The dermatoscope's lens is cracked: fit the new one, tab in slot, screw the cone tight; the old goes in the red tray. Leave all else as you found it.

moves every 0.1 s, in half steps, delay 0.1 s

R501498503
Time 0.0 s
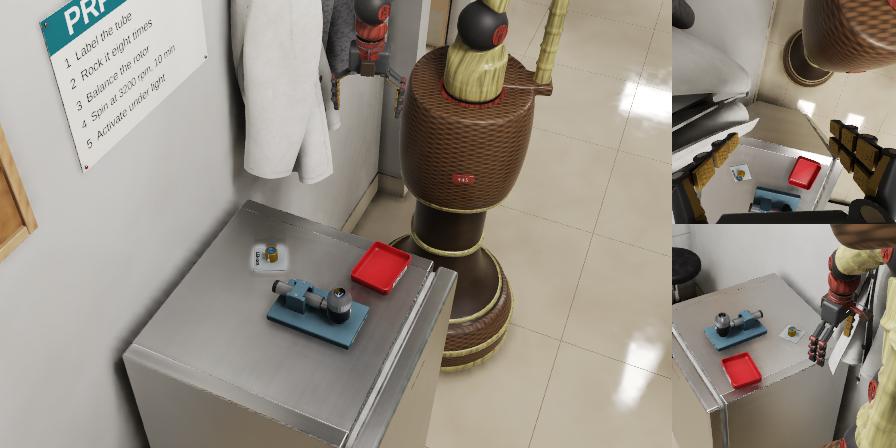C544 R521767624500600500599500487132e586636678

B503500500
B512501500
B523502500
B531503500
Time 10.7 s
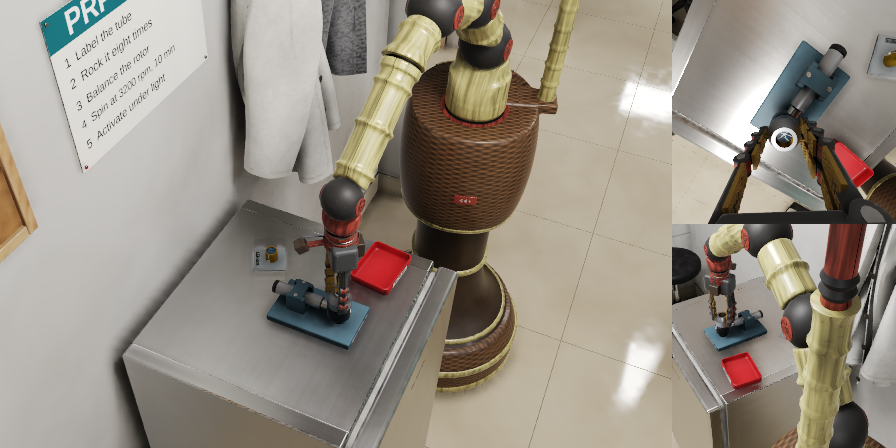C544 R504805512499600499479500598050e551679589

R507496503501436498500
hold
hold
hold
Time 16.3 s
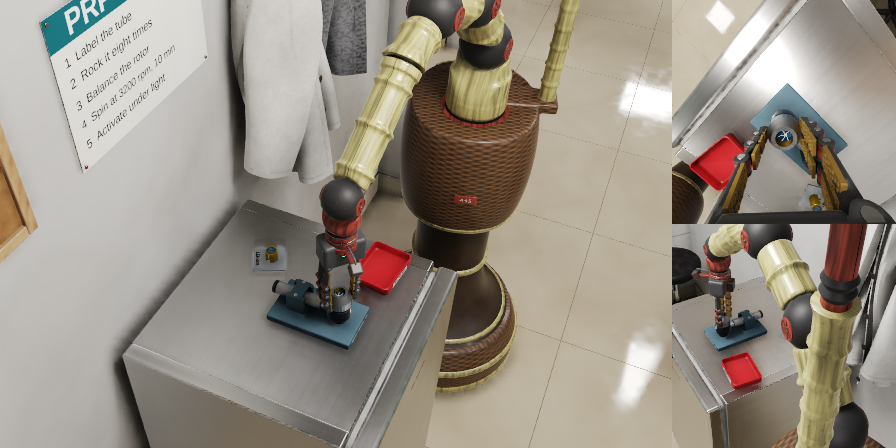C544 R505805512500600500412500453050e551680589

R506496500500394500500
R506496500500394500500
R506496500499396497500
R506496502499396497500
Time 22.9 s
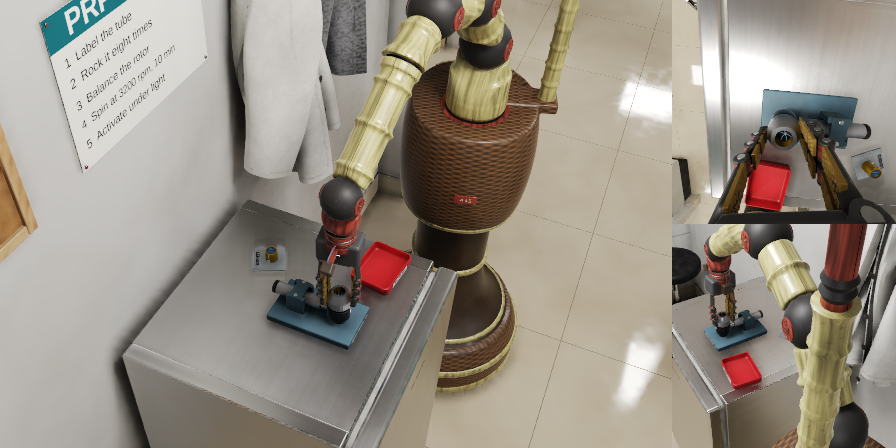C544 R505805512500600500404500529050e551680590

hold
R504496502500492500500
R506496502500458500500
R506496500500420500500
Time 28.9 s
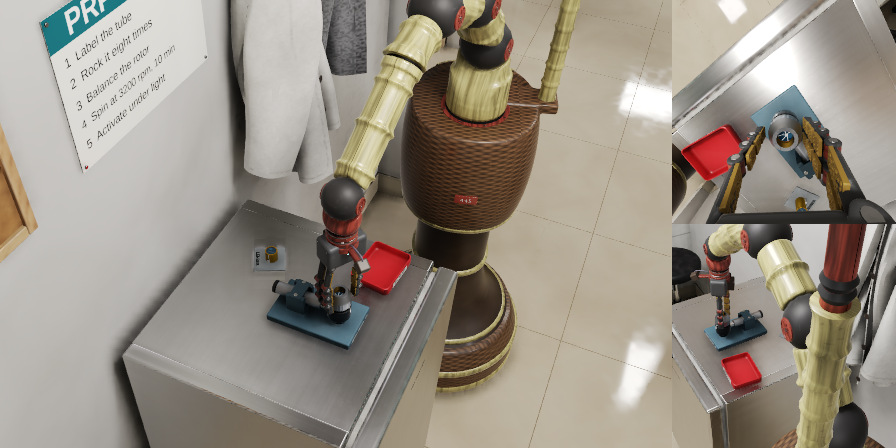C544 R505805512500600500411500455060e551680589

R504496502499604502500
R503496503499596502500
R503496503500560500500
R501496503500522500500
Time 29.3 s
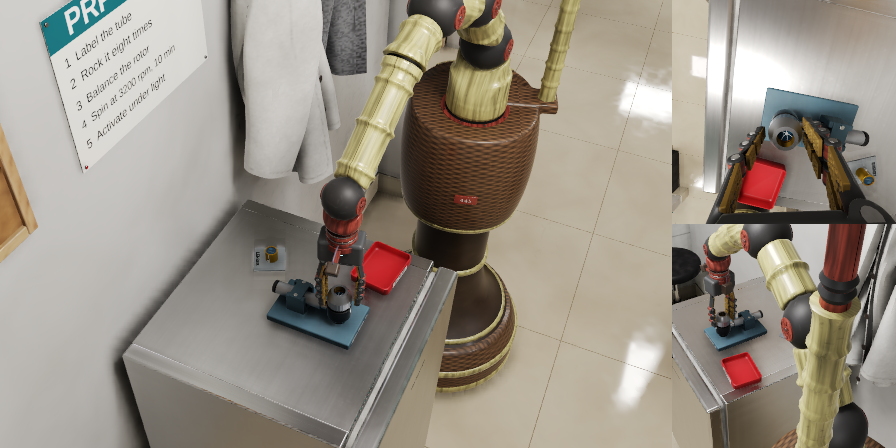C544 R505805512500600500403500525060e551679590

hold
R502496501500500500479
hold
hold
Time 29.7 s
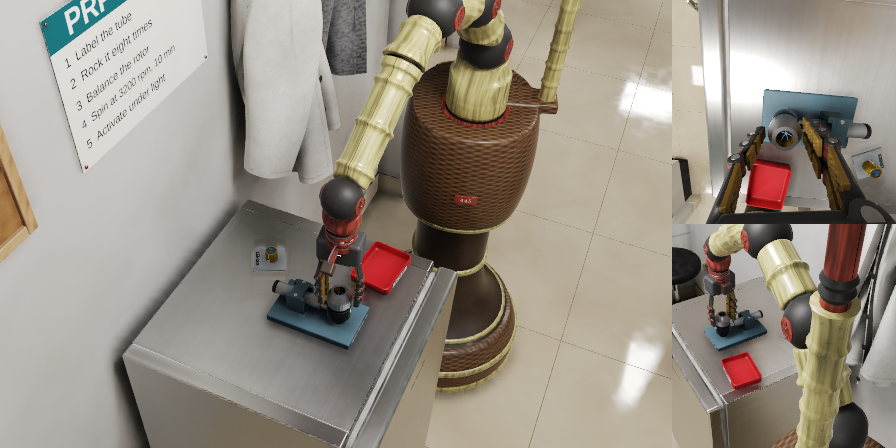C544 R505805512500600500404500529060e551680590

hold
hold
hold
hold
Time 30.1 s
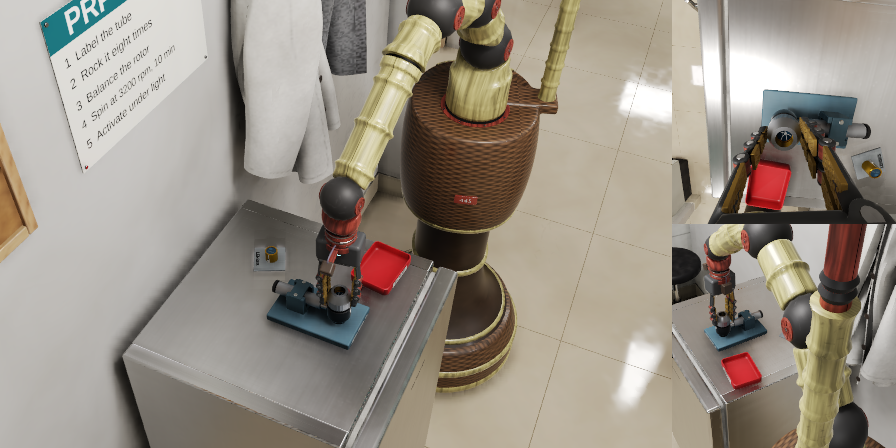C544 R505805512500600500404500529050e550680590

hold
R504496502500492500500
R504496502500456500500
R504496502500418500500
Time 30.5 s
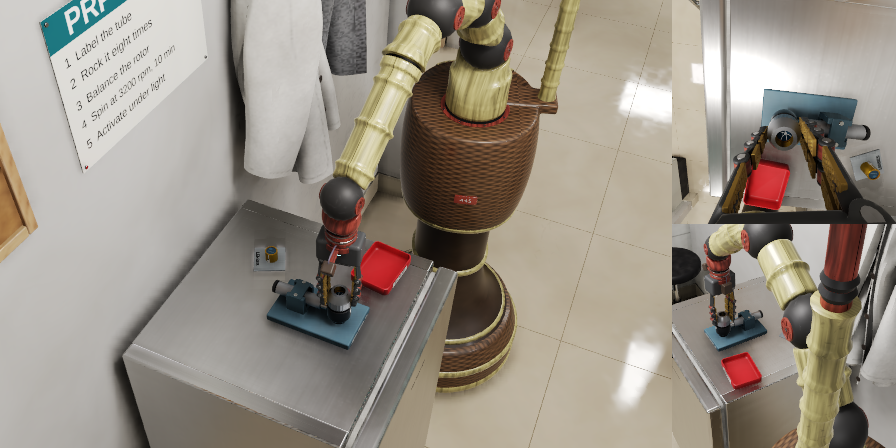C544 R505805512500600500403500523050e551680590

R504496502500400500500
R504496502500396500500
R504496502498396499500
R506496502498396499500
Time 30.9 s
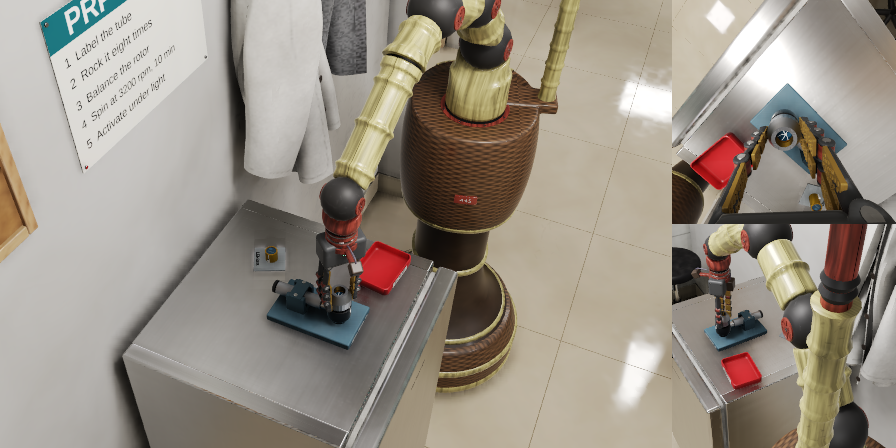C544 R505805512500600500408500462050e551680589

R506496502500396500500
R506496500500394500500
R506496500499394497500
R506494500499396497500
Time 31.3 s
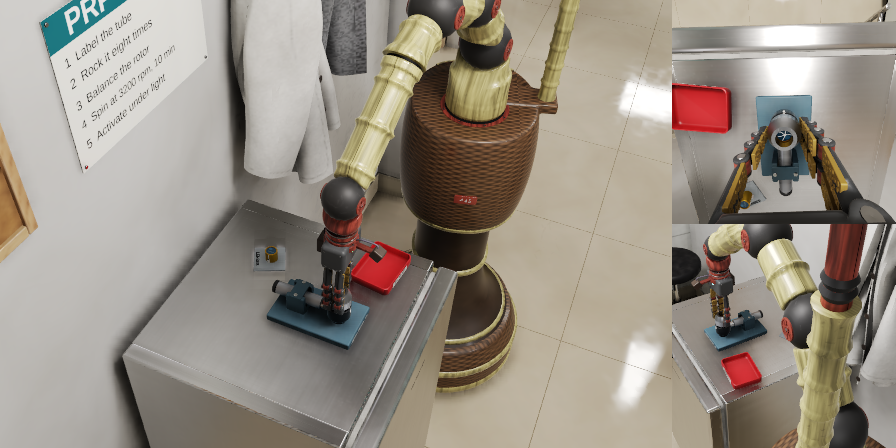C544 R505805512499600500469500405050e551679590

R506494502501396498500
R506494502500394500500
R506494502501394498500
R506492502501396498500
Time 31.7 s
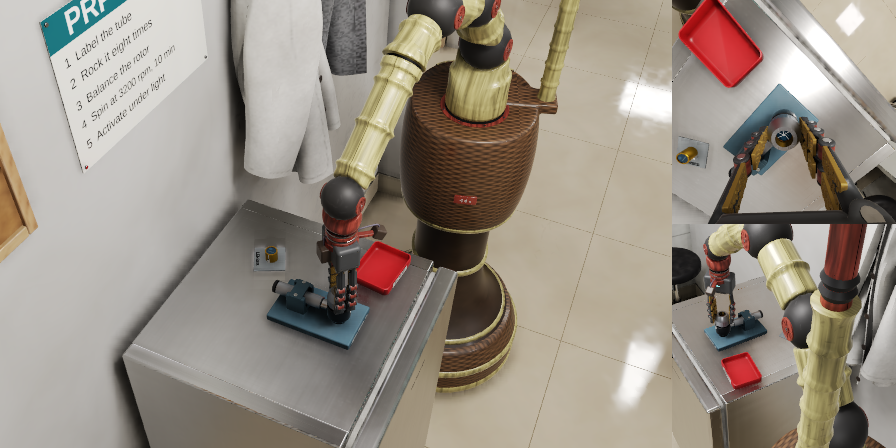C544 R504805512499600500544500410050e551679590

R506492502501396498500
R507492503501396498500
R507492503501396498500
R507490503501394498500
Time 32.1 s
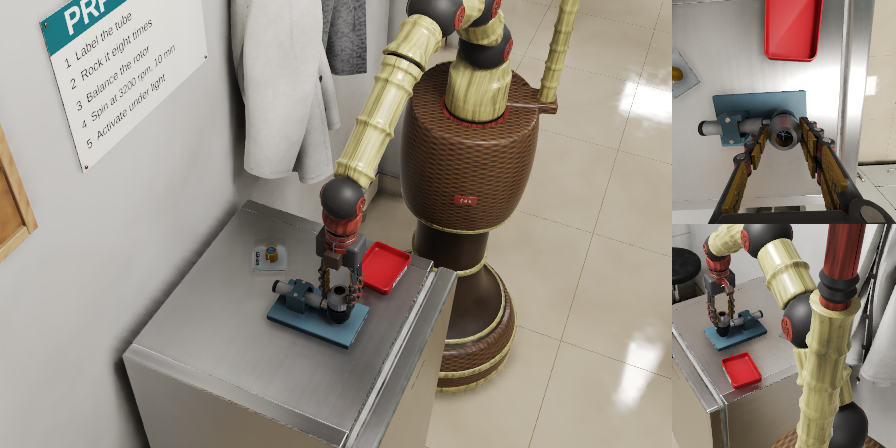C544 R504805512499600500594501466050e551679590

R507490503501394498500
R507490503501396498500
R506490502501396498500
R505488504501396498500
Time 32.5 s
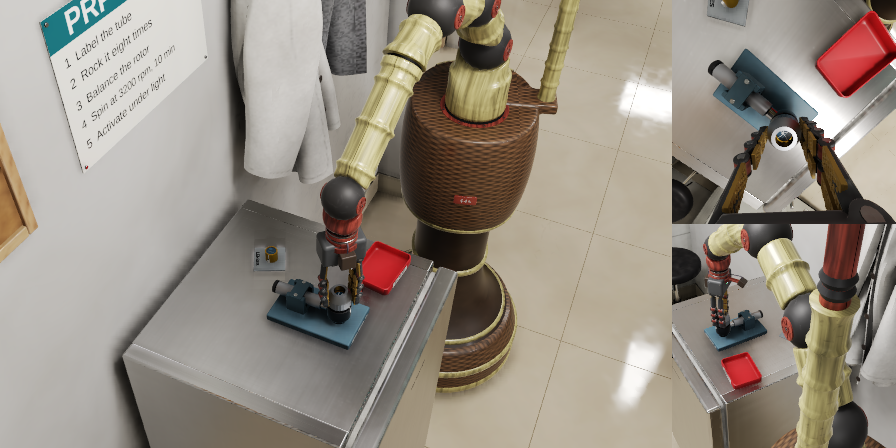C544 R505805512499600500595501532050e551679590

R505488504501396498500
R505488504501394498500
R505488504501394498500
R505488504501402498500
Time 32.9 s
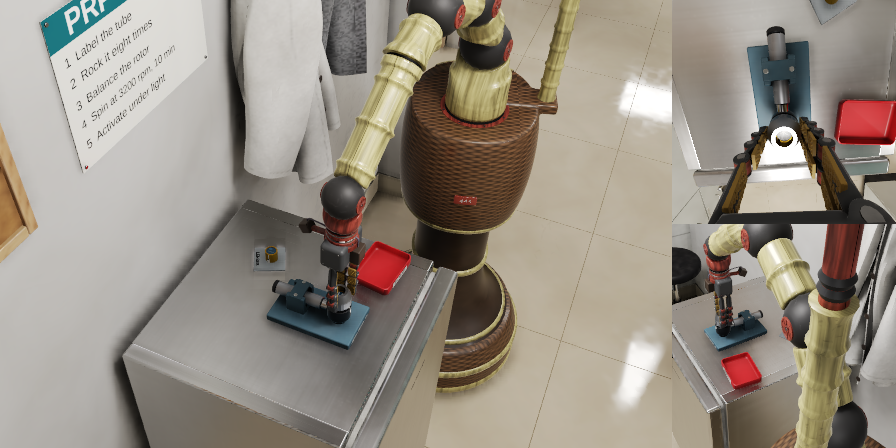C544 R505804512500600499537501593050e551679590

R504494502501440498500
R504498502500478500500
R502500501
Re494506484
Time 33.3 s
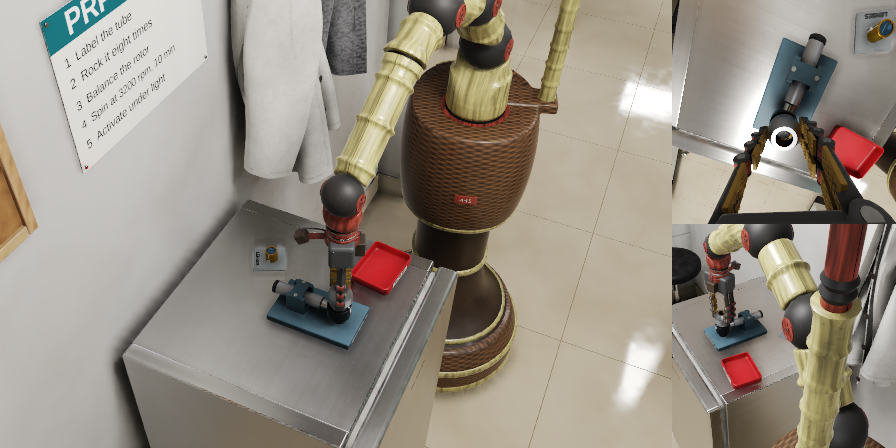C544 R505803512500600500501500600050e551679590

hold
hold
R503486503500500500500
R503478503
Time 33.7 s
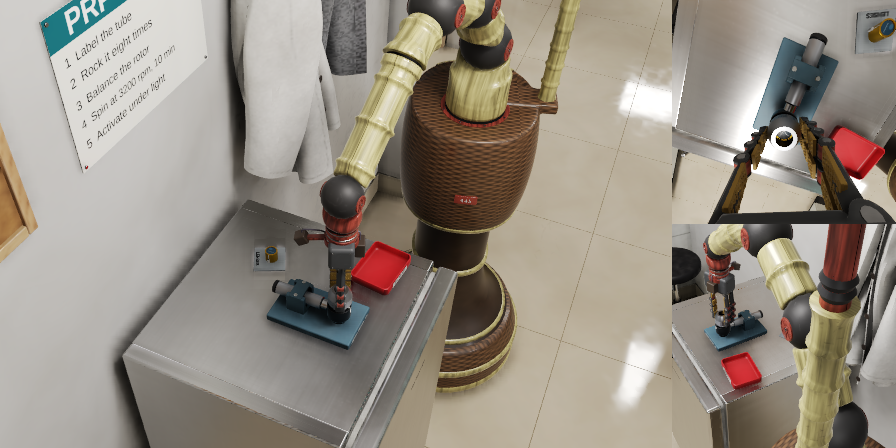C544 R505804512500600500501500600050e551678590

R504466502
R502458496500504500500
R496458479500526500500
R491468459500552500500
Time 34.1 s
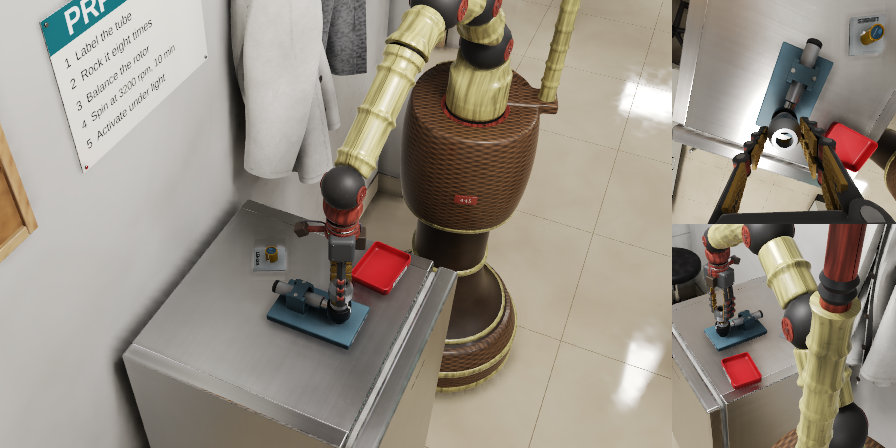C544 R505797512500600500504500600051e552676591

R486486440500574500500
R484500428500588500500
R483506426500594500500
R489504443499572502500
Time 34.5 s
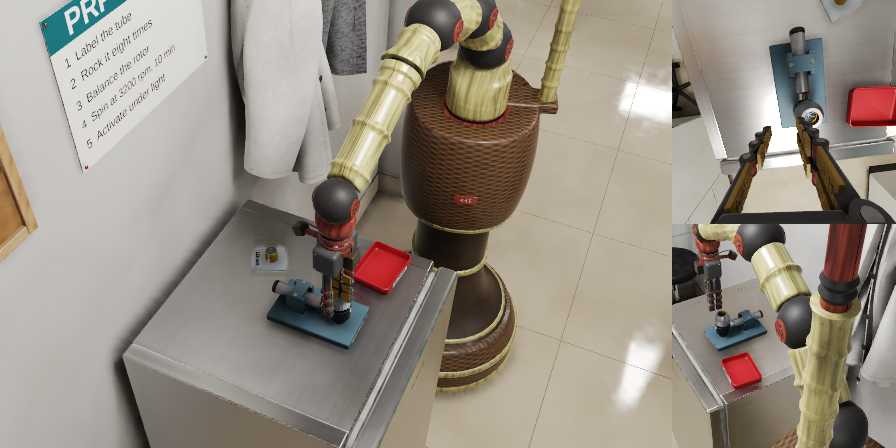C544 R502795498501600501558499582039e550684584

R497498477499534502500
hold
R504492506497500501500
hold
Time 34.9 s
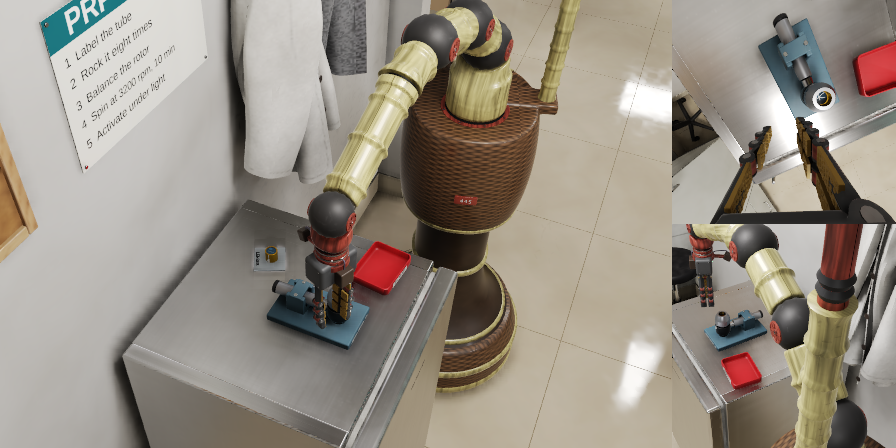C544 R500795493500600500576500565039e548691580

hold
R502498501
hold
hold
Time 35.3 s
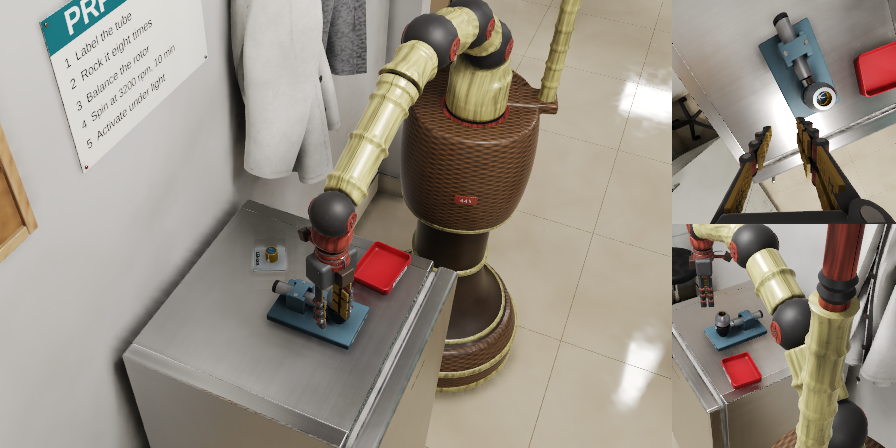C544 R500796492500600500575500566039e548691580

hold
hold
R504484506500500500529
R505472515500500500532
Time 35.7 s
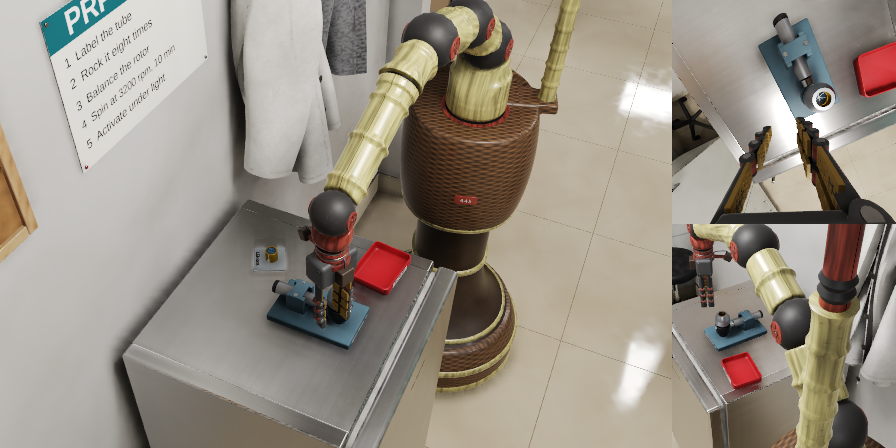C544 R500795493500600500575500566039e548690580

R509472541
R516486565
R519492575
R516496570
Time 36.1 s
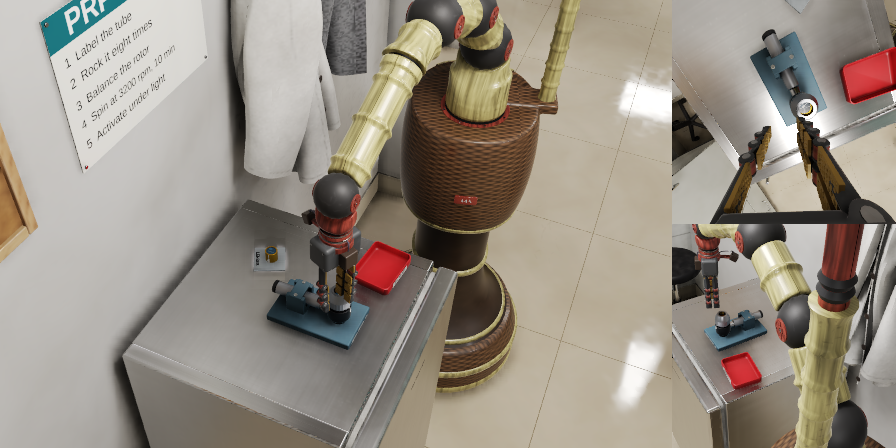C544 R502792502500600500575500566043e550682586

R513498553
R509498536
R506496518
hold
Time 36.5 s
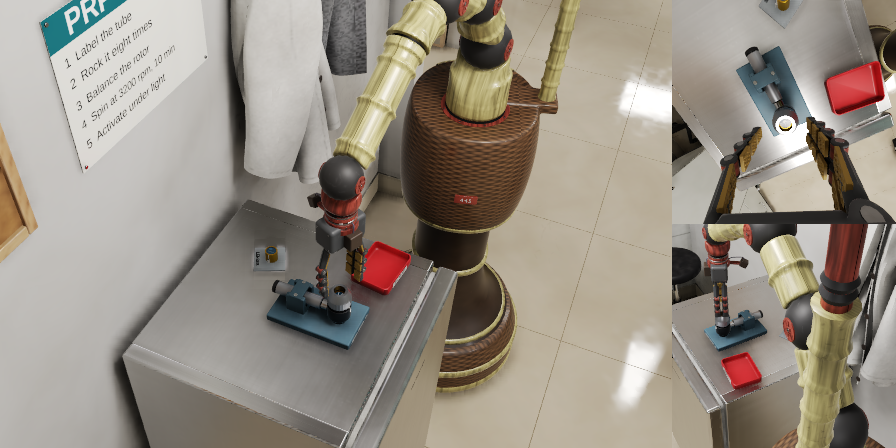C544 R504792512500600500575500566071e552674593

hold
hold
hold
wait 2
R503514503
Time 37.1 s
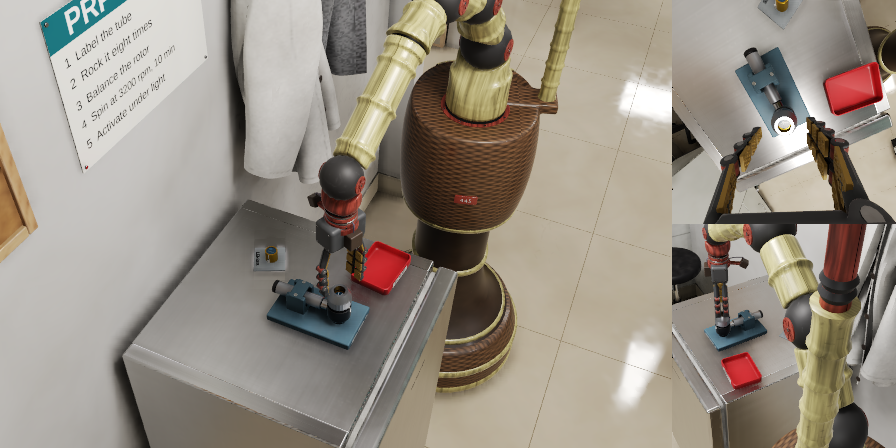C544 R505792512500600500575500566071e552673593

R503532503
R503542503
R504538502
R504534502
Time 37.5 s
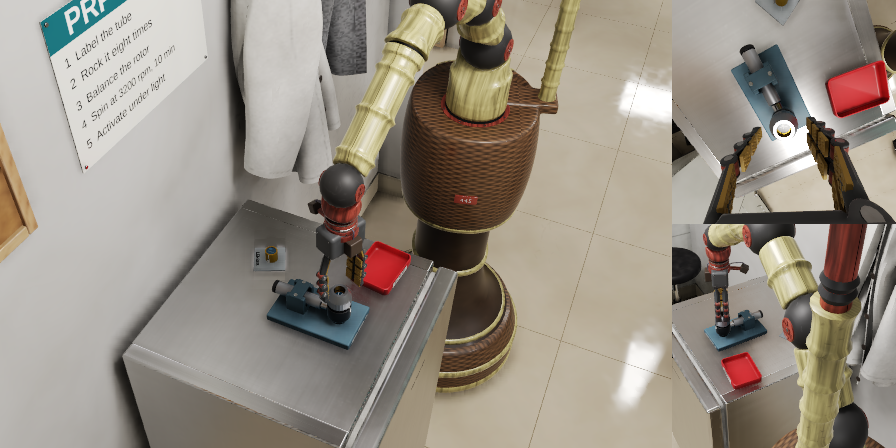C544 R505798512500600500575500566071e551676591

R503526503
R503514503
hold
hold
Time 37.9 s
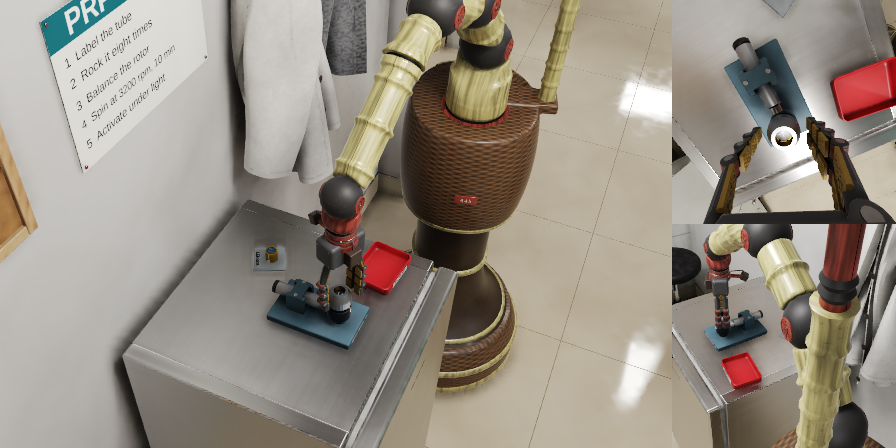C544 R505804512500600500575500566071e550679590

R501496503500500500468
hold
hold
hold
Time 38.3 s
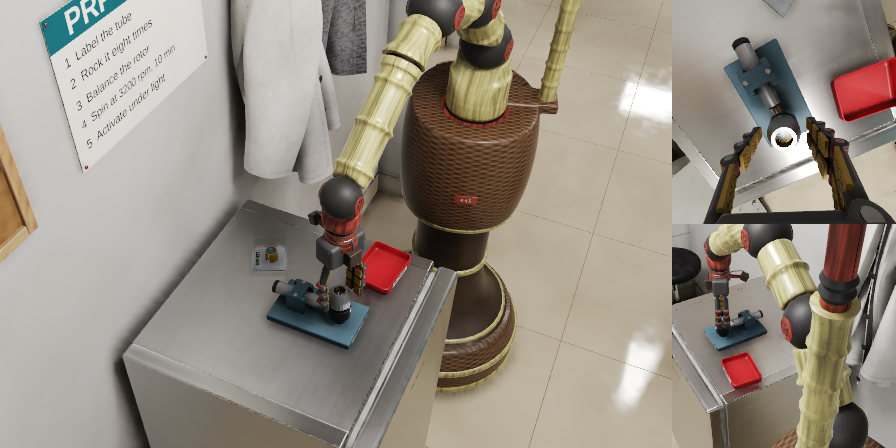C544 R505804512500600500575500566071e550679590

R504496502
hold
hold
hold
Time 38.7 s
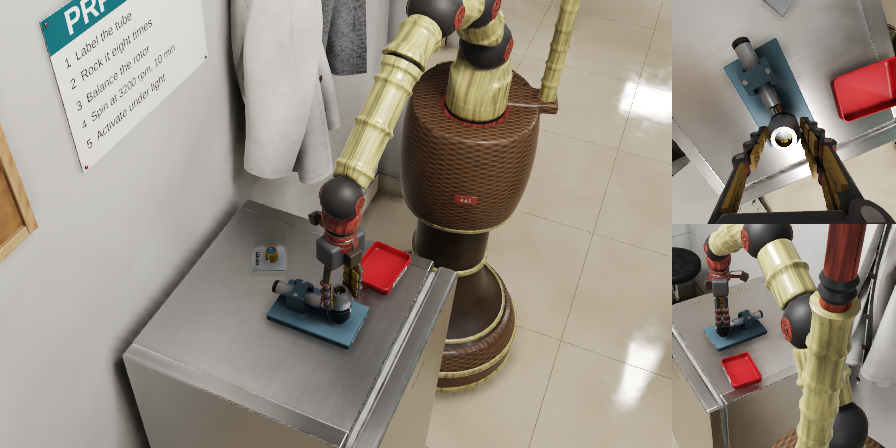C544 R505804512500600500575500566052e550679589

hold
hold
hold
hold
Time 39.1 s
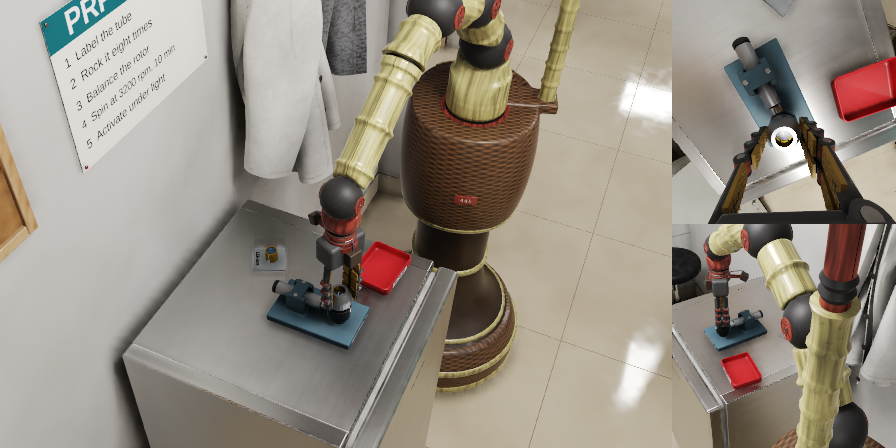C544 R505804512500600500575500566050e550679590

R503490503
R503480503
R503464503
R503446499500504500500
R499434482499524502500
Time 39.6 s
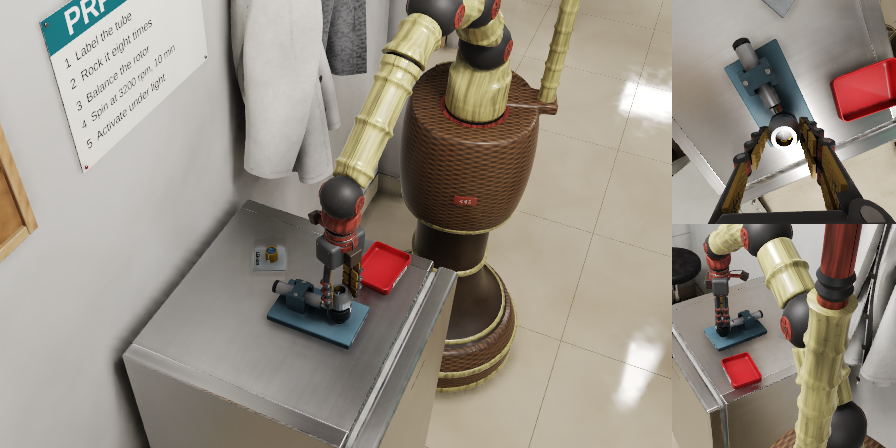C544 R505803513500600501576499565050e551678590

R492432458497546503500
R484452435498570504500
R480488424499584502500
R488510450500558500500
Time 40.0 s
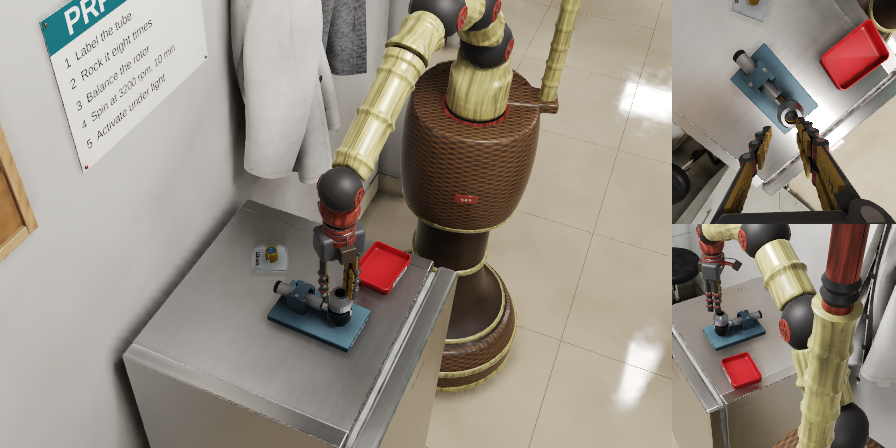C544 R503793503500600500595500532039e551679588

R495504481498522499500
R503492503497504501500
hold
hold
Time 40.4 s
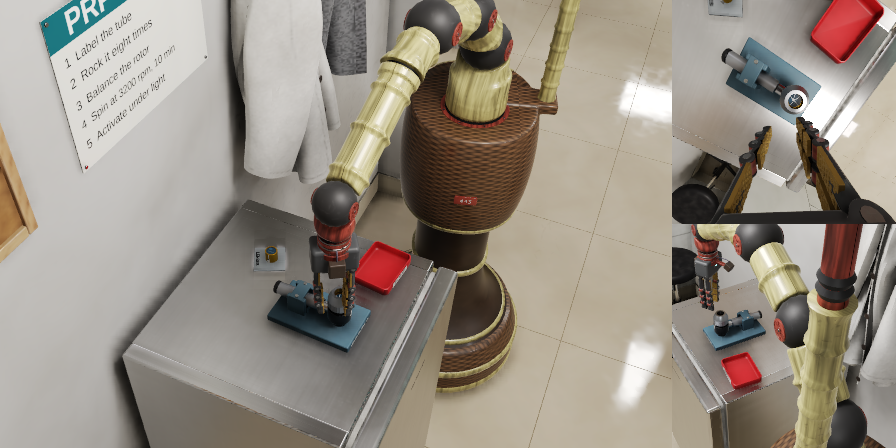C544 R502795499500600500599500514039e550684584

hold
R503488508500500500531
R509478521500500500532
R515476543
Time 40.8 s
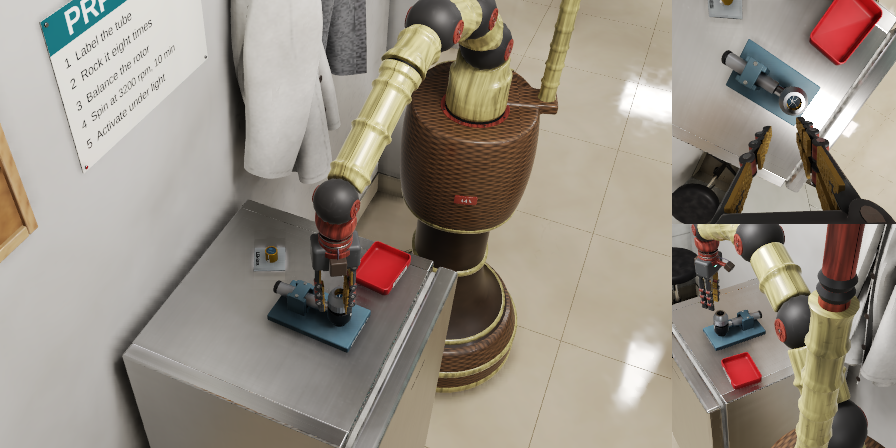C544 R502794500500600500599500514039e550684584

R519488558
R517494553
R513498536
R508498518
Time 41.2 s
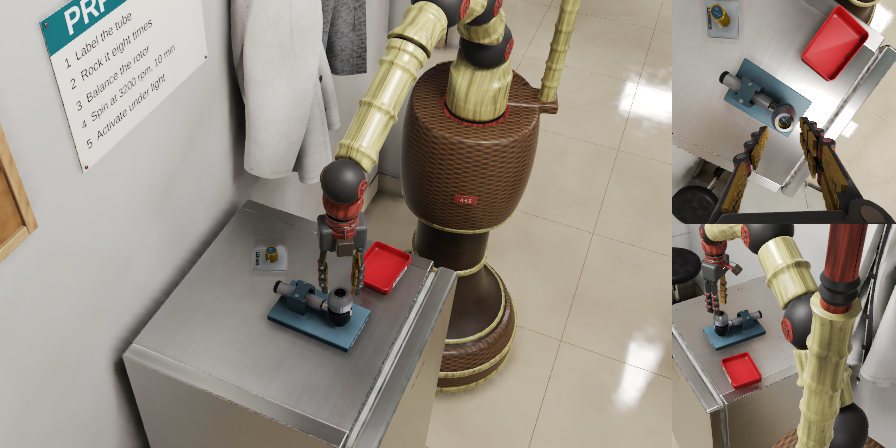C544 R505792510500600499599500514055e552675591

hold
hold
hold
hold
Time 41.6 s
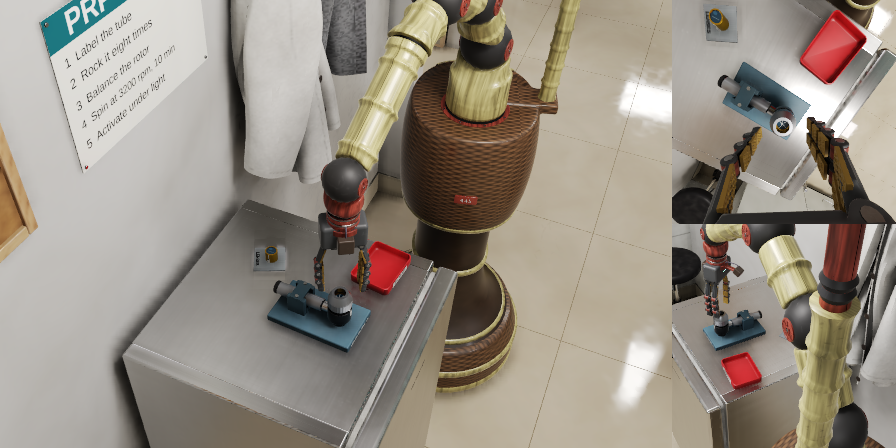C544 R505792511500600500599500514071e553674592

hold
hold
hold
R500514500
R499530497
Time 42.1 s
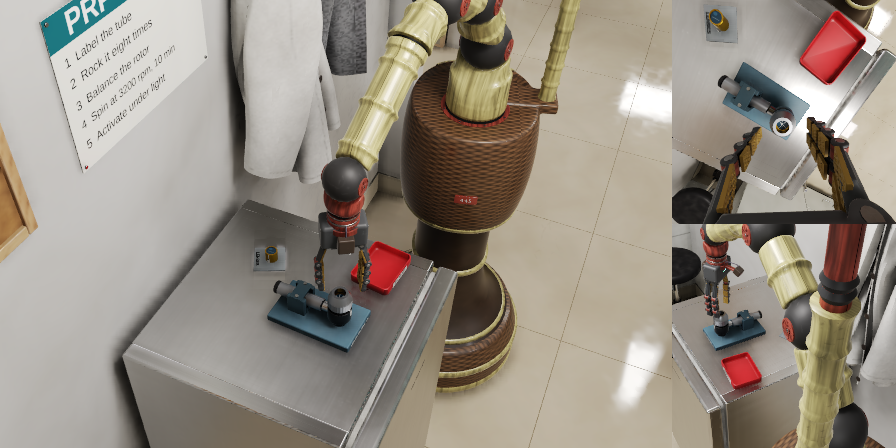C544 R505792511500600500599500514071e553674592

R500542500
R502538501
R503532503
R501526503
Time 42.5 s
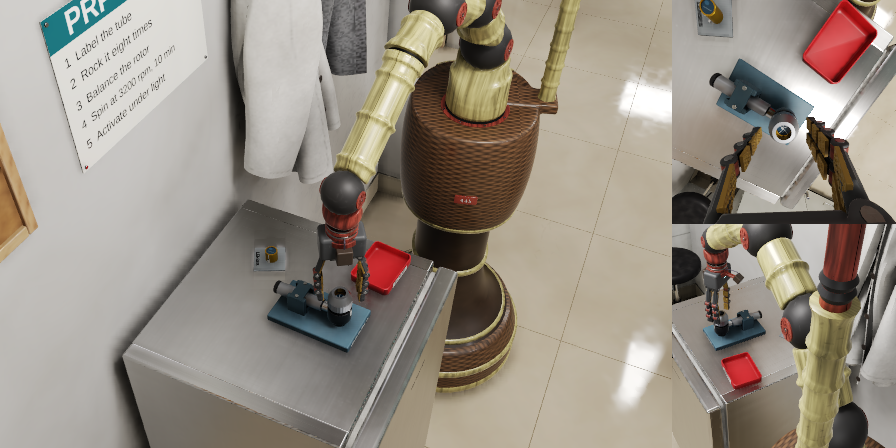C544 R505800511500600500599500514071e551678590

R503516503
hold
hold
R502494501500500500468
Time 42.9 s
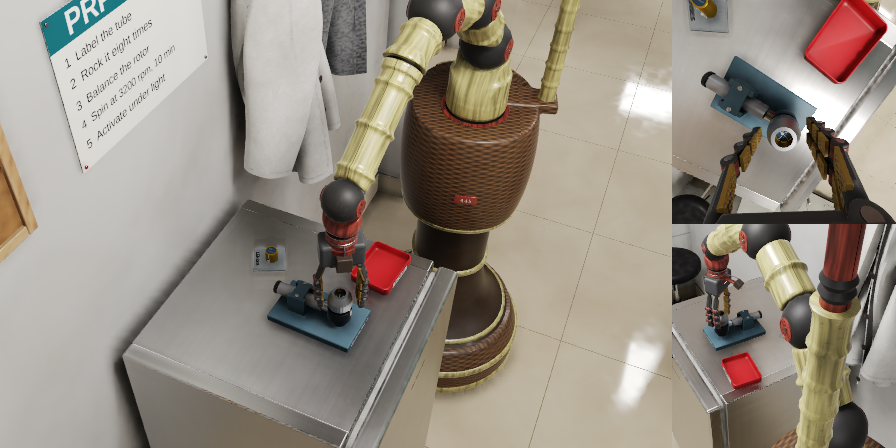C544 R505805511500600500599500514071e551680589

hold
hold
hold
R503496503
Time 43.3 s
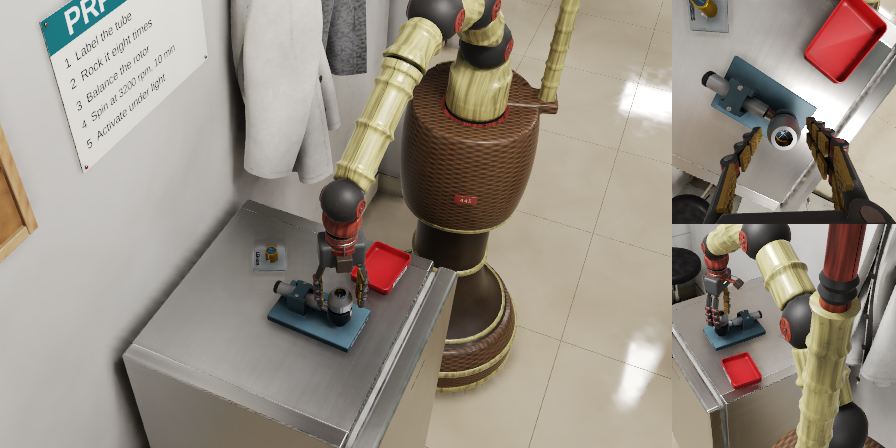C544 R505804510500600500599500514071e551680588

hold
hold
hold
hold
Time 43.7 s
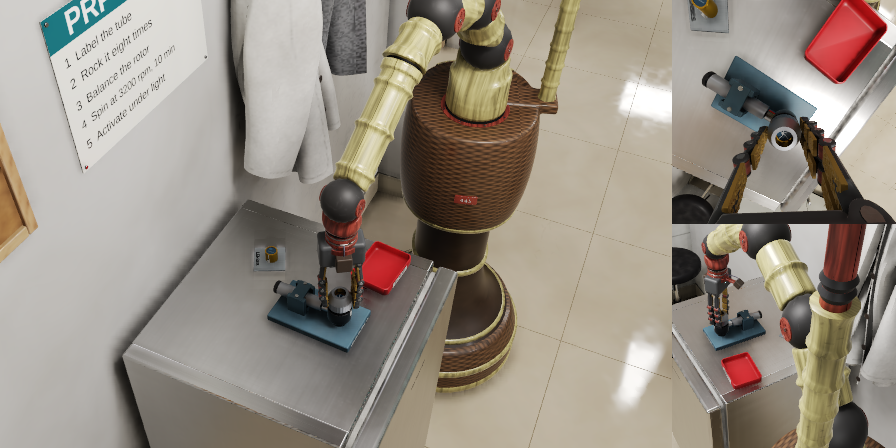C544 R505804511500600500599500514051e551680589

hold
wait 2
R504494502
R504492502500498500500
R504490502500486500500
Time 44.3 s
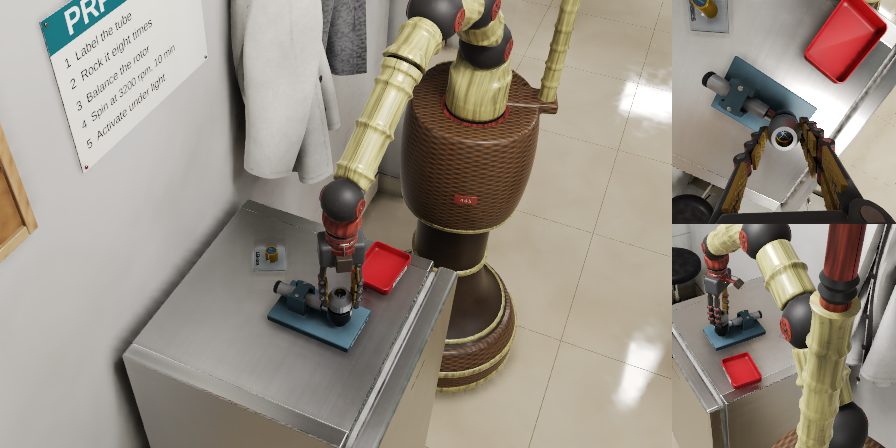C544 R505804511500600500599500514050e551680589

R504490502500472500500
R504488502500466500500
R504488502500466500500
R504488502498478499500
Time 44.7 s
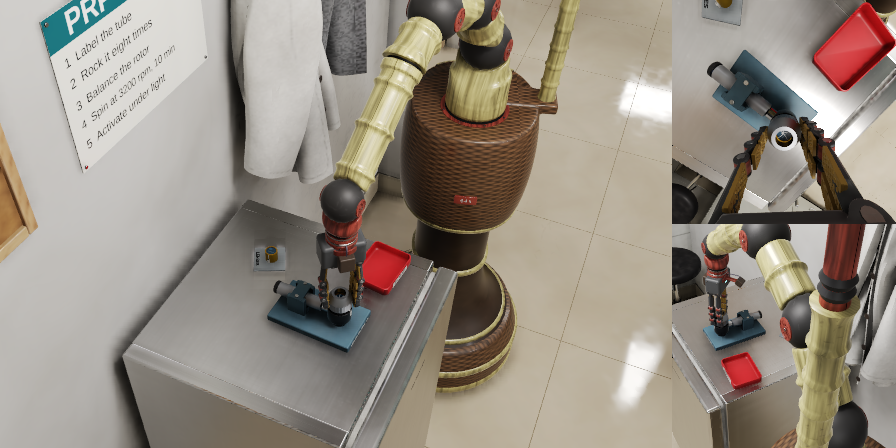C544 R505804511500600500595500530050e551680589

hold
R501494503500498500500
hold
R502496501
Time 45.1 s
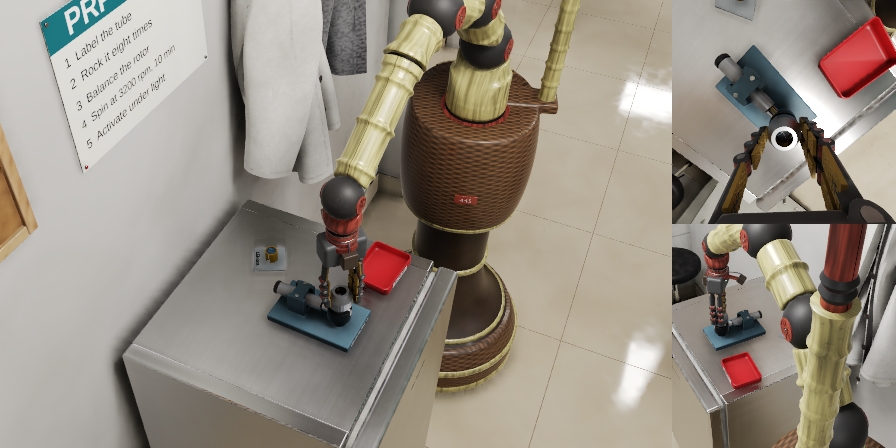C544 R505803511500600500592500539050e551679589

R502488501
R501482503
R503486503
hold
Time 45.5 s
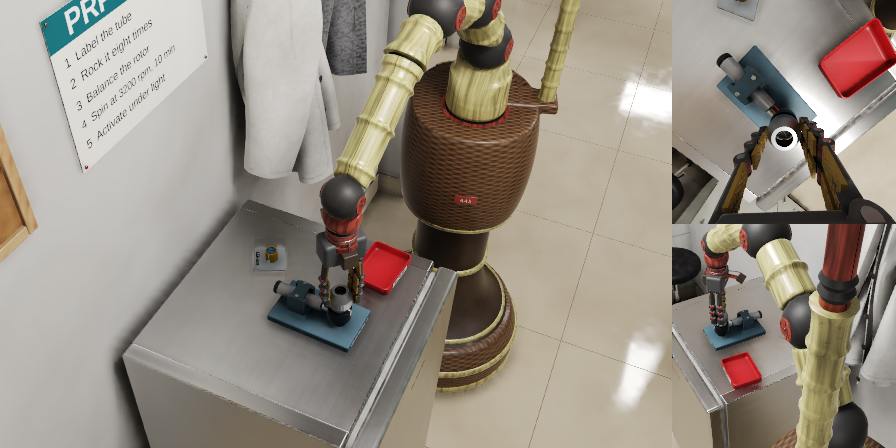C544 R505802510500600500592500539050e551679589

hold
R502496501
R502492501
R501476503
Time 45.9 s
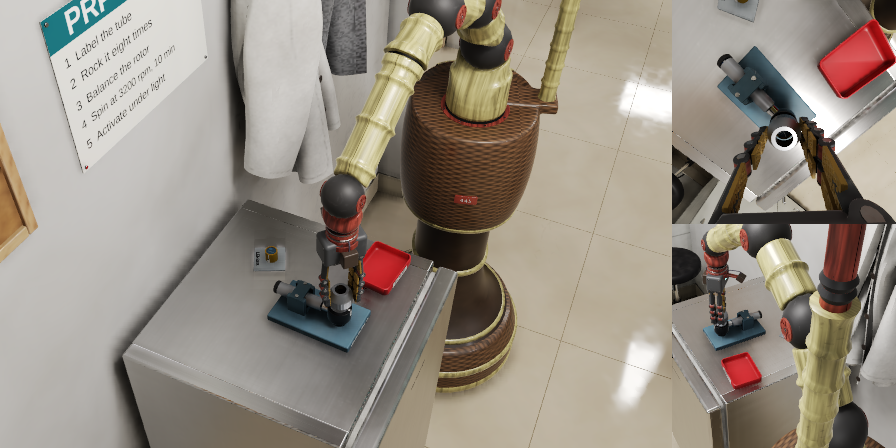C544 R505802510500600500592500539050e551679589

R500462500500504500500
R499458482500524500500
R495466461500548500500
R488484441500572500500
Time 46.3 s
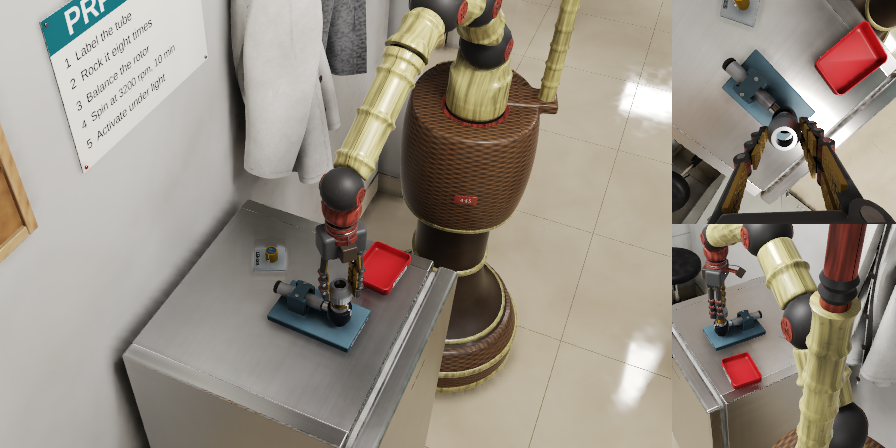C544 R505796509500600500595500532050e552677590

R484500428499588502500
R484506424499594502500
R485506427499594502500
R486516434499594502500
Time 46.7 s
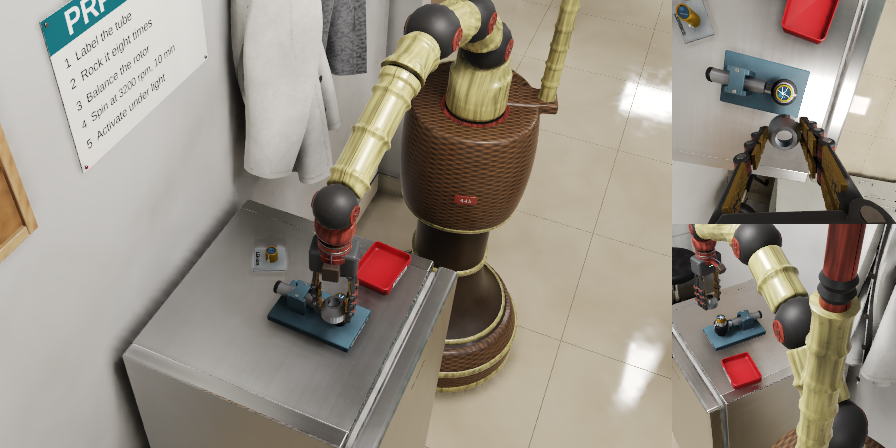C544 R501795494500600501596500473050e549689581

R490530446499594502500
R493556465497592501500
R497574481497588501500
R500584496497578501500
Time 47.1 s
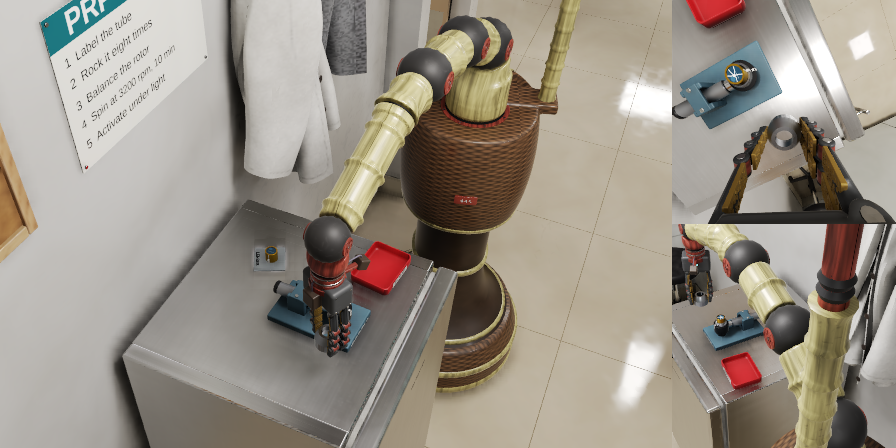C544 R498802482500600501557501418050e546707572

R503578503499568502500
R504558506499548502500
R505540504499528502500
R503524503497512501500
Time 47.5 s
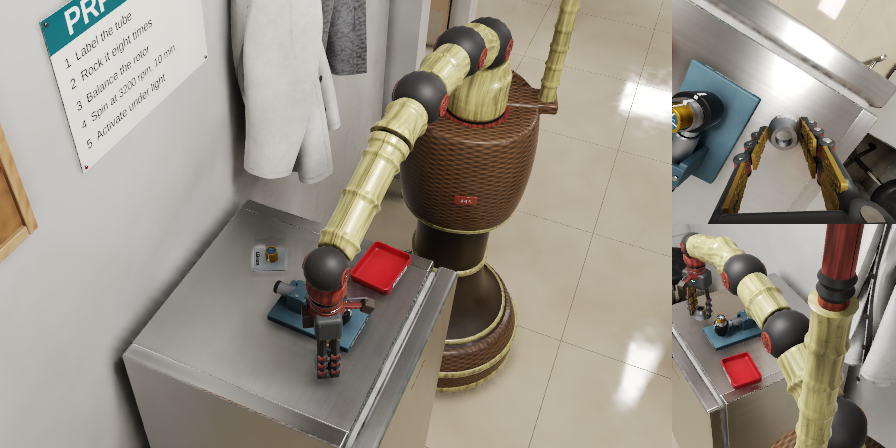C544 R498819481500600501511501401050e545717570

R502520505
R501508503500500500500
hold
R503500503
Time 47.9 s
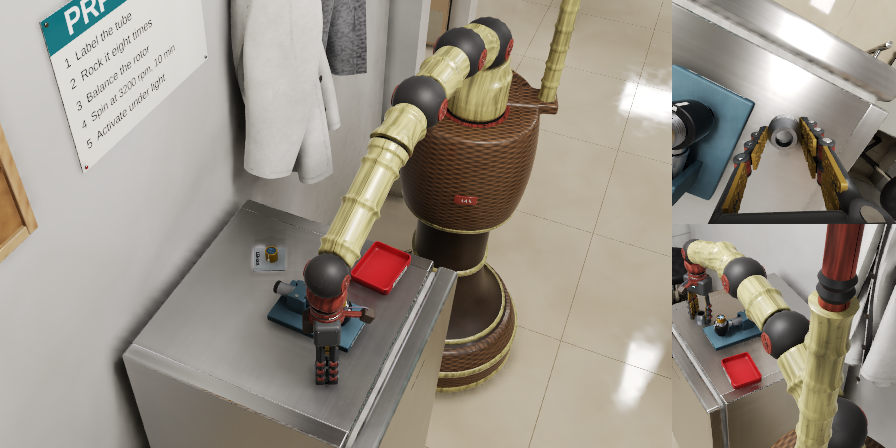C544 R498824481500600500505500400050e545719569

hold
R503500503500500500518
hold
hold
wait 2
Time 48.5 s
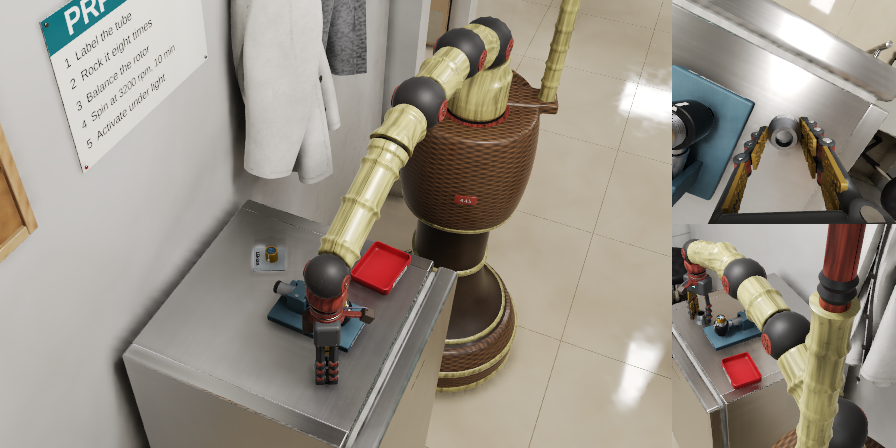C544 R498824481500600500505500400050e545720569

hold
hold
hold
hold
